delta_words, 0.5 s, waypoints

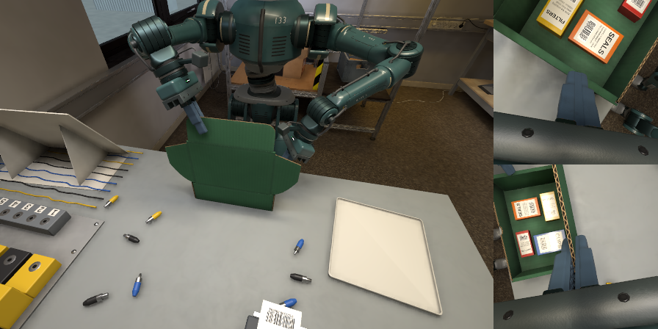R -106 308 465, 41 88 -24, -20 -17 -96, 2. L 106 492 523, -44 89 -8, -16 1 99, 0. Base. Camera 581, 0 68 74, 100 0 0

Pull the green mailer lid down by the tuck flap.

R right 3 down 13 away 21 tipnear 37 tipleft 8 close 2 L right 1 down 7 tipright 1 open 1 B500500500
